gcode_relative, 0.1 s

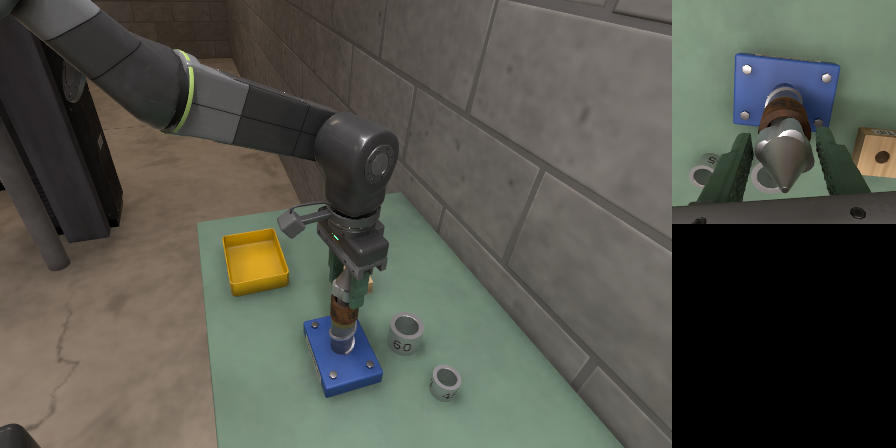R 623 44 173, 0 0 -100, -1 100 0, 48. Camera 388 -299 600, 42 68 -60, 87 -49 5

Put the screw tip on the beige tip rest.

G91 G1 X0.1 Y-0.1 Z0.3 A0.0 B0.0 C-12.2 S48.5
